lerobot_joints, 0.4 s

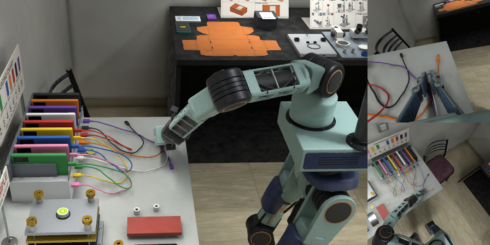R joints -37 77 -44 112 141 -12 140, 469 -232 22, 11 -78 -62, -99 -15 0, 12. Torso joints 420. Base. Camera 532 1284 1041, -8 -84 -53, -100 7 4
{"j1.pos": -37.5, "j2.pos": 77.0, "j3.pos": -44.4, "j4.pos": 111.9, "j5.pos": 141.0, "j6.pos": -11.8, "j7.pos": 140.4, "grip.pos": 9, "t1.pos": 419.8, "forward.pos": 0.0, "left.pos": 0.0, "turn_left.pos": 0.0}

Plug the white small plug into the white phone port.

{"j1.pos": -35.2, "j2.pos": 77.8, "j3.pos": -45.3, "j4.pos": 110.8, "j5.pos": 140.2, "j6.pos": -10.4, "j7.pos": 139.8, "grip.pos": 20, "t1.pos": 419.7, "forward.pos": 0.0, "left.pos": -0.1, "turn_left.pos": 0.0}
